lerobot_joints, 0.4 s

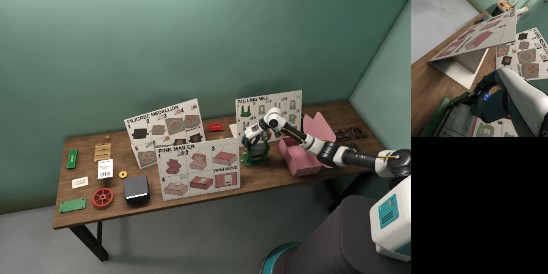R joints 34 29 73 48 -79 -37, 571 -398 153, 0 0 -100, 87 50 0, 19, tips 15 28 124, 23 62 125, 6 62 126, -10 43 56, -22 42 51. Torso joints 432. Base. Camera 572 549 1319, 16 -61 -77, -95 -30 3
{"j1.pos": 34.3, "j2.pos": 29.2, "j3.pos": 72.5, "j4.pos": 47.5, "j5.pos": -78.9, "j6.pos": -37.4, "grip.pos": 20, "thumb_x.pos": 15.4, "thumb_y.pos": 27.6, "thumb_z.pos": 124.4, "index_x.pos": 23.4, "index_y.pos": 62.0, "index_z.pos": 125.4, "middle_x.pos": 6.0, "middle_y.pos": 61.9, "middle_z.pos": 125.7, "ring_x.pos": -9.9, "ring_y.pos": 42.8, "ring_z.pos": 56.2, "little_x.pos": -21.9, "little_y.pos": 41.8, "little_z.pos": 51.1, "t1.pos": 431.7, "forward.pos": 0.0, "left.pos": 0.0, "turn_left.pos": 0.0}

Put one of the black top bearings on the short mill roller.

{"j1.pos": 35.5, "j2.pos": 30.8, "j3.pos": 77.1, "j4.pos": 48.4, "j5.pos": -83.5, "j6.pos": -33.8, "grip.pos": 41, "thumb_x.pos": 15.3, "thumb_y.pos": 20.4, "thumb_z.pos": 124.5, "index_x.pos": 23.3, "index_y.pos": 73.1, "index_z.pos": 125.2, "middle_x.pos": 6.0, "middle_y.pos": 72.8, "middle_z.pos": 125.5, "ring_x.pos": -9.9, "ring_y.pos": 40.8, "ring_z.pos": 60.2, "little_x.pos": -22.0, "little_y.pos": 40.6, "little_z.pos": 55.3, "t1.pos": 431.7, "forward.pos": -0.1, "left.pos": 0.0, "turn_left.pos": 0.0}
